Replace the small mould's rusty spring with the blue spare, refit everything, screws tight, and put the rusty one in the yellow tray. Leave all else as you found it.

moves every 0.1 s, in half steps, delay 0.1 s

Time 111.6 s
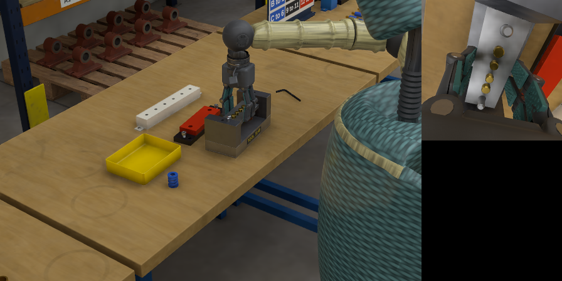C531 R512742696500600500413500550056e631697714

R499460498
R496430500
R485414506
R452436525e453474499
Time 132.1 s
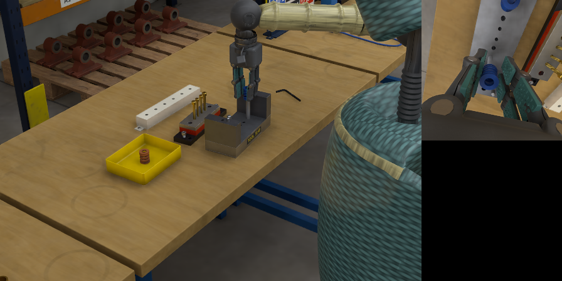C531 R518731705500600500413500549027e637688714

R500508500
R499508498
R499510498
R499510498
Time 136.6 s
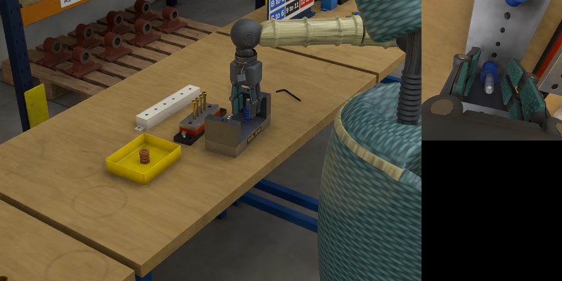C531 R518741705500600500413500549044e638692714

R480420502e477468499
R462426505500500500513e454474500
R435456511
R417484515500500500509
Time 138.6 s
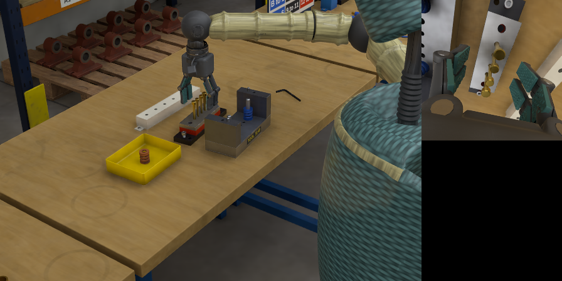C531 R484743711500600500413500549075e604691712

R499544498
R502532499
R502516499
hold
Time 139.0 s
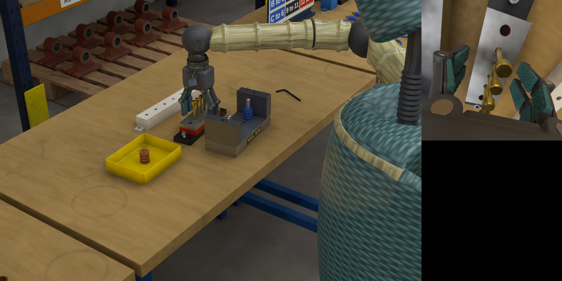C531 R484751711500600500413500549075e605694713

hold
R497498499500500500460
R497498499500500500460
R500498500500500500460
R502500499500500500460
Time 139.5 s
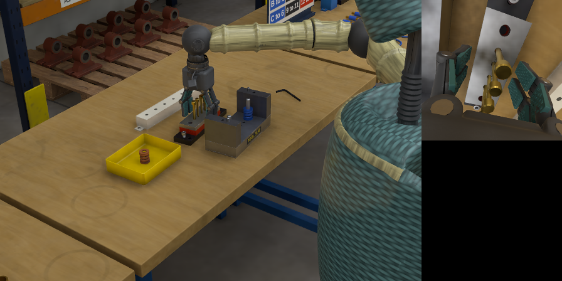C531 R484751711500600500413500549055e604694712

R499500498500500500490
R499500498500500500490
R499500498500500500490
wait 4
R500484500
R500468500
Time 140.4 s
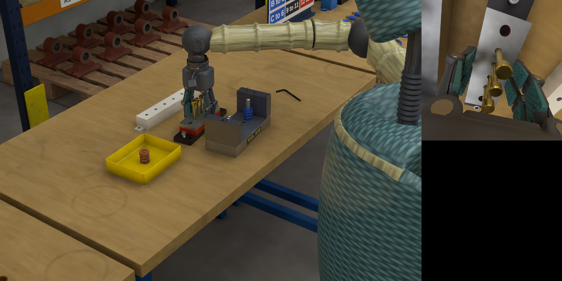C531 R484751711500600500413500549056e604694712

R499440498
R503420496
R509410492
R523416487
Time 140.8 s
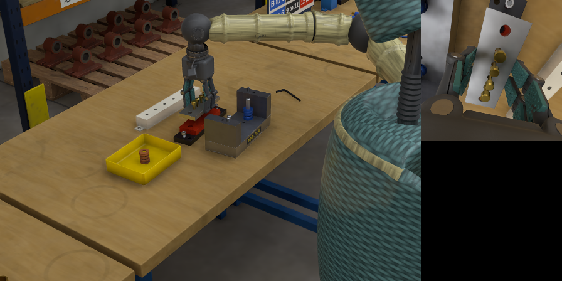C531 R484737711500600500413500549056e605686712

R547440474
R570470461
R580488455e574502509
R580494455499502498500
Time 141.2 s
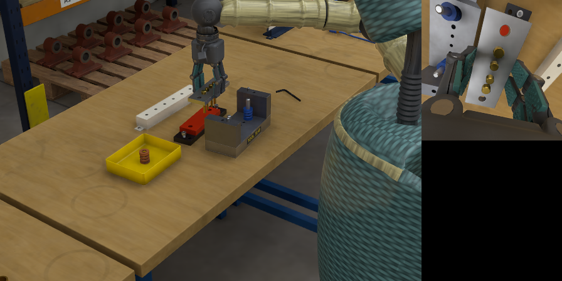C531 R496727705500600501413499549056e618683713

R577498457
R567504460
R544512476
R517522490
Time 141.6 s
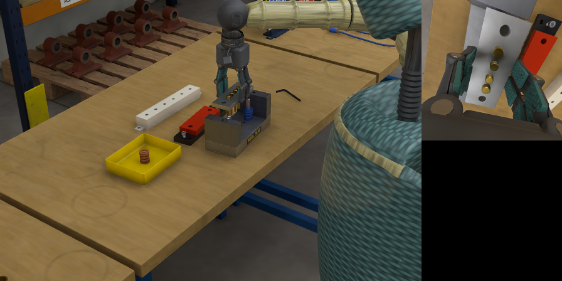C531 R512728696500600500413500549056e631683714

R503516498
R499502498500502500500
hold
hold
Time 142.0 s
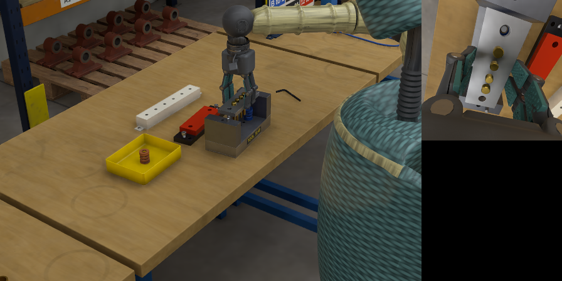C531 R513731696500600500414500550056e631684714

hold
hold
hold
R499498498
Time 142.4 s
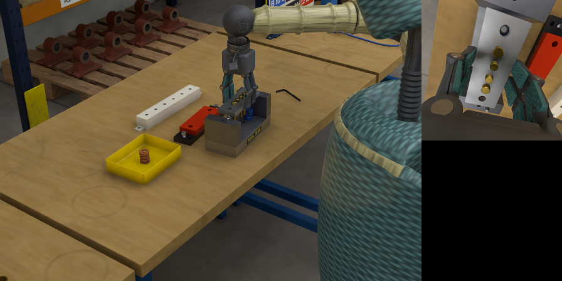C531 R513731696500600500414500550056e631684714

R499504498
R499506498
R499506498
R499506498
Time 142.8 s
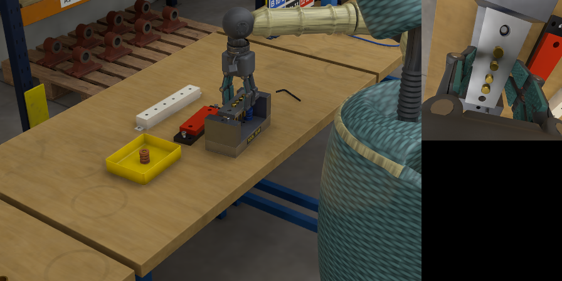C531 R513733696500600500414500550056e631685714

R501506497e501516502
R501506497e501516502
R499508498e503504501
R499506498
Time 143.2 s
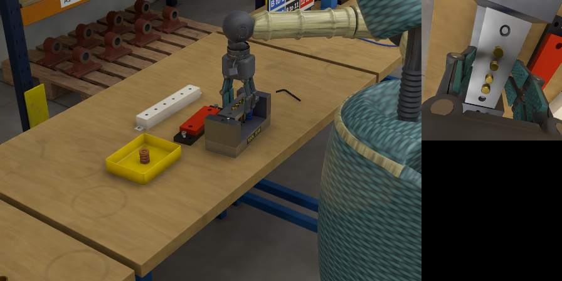C531 R513736696500600500414500550056e631687714

R499506498
R499506498
R502506499
R502506499
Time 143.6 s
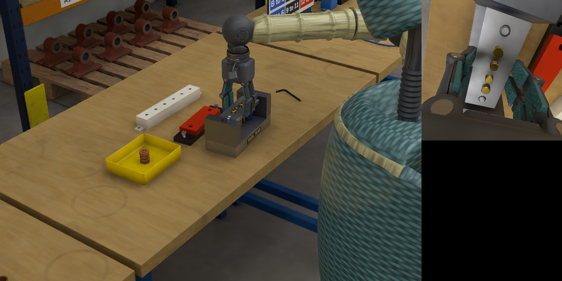C531 R513738696500600500414500550056e631688714

R499506498
R499506498
R499506498
R501506497
